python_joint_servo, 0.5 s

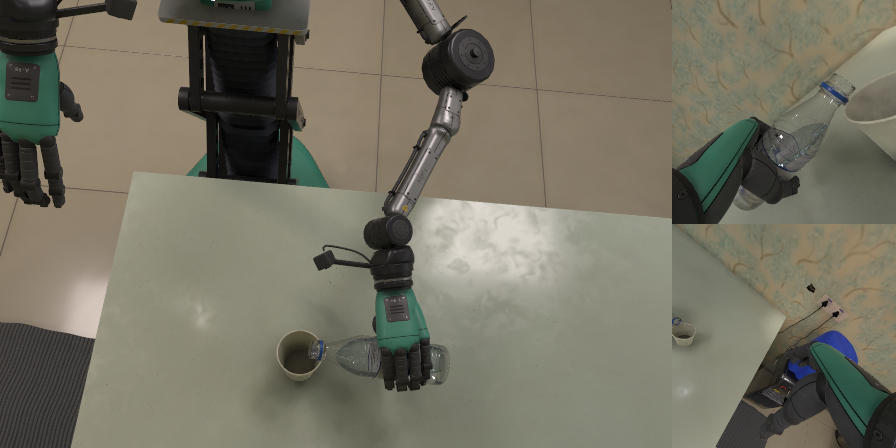R joints 118 30 -84 75 -98 89 -134, 562 -111 400, 0 0 -100, 100 0 0, 96, tips 15 -12 123, 21 106 124, 4 106 125, -13 107 122, -28 104 102. L joints 53 44 -58 74 5 -38 63, 704 329 59, 51 15 -85, -84 -11 -53, 31, tips 15 -17 123, 21 -63 125, 4 -62 125, -13 -71 121, -28 -77 109. Torso joints 402. Camera 982 195 1122, -45 3 -89, -7 100 6
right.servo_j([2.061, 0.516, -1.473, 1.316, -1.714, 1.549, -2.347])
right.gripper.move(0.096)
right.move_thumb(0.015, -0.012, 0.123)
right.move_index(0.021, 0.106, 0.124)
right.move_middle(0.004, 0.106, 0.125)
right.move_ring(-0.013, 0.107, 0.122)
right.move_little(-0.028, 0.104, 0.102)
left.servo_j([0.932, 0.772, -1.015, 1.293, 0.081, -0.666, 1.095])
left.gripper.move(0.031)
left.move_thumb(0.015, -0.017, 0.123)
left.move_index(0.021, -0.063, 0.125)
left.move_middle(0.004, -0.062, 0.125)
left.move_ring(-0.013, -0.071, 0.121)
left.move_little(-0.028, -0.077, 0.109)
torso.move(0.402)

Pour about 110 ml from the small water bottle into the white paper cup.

right.servo_j([2.061, 0.517, -1.473, 1.319, -1.714, 1.550, -2.346])
left.servo_j([0.970, 0.771, -1.049, 1.330, 0.016, -0.764, 1.003])
left.gripper.move(0.014)
left.move_thumb(0.017, -0.041, 0.119)
left.move_index(0.020, -0.047, 0.121)
left.move_middle(0.005, -0.052, 0.123)
left.move_ring(-0.012, -0.069, 0.120)
left.move_little(-0.028, -0.075, 0.109)
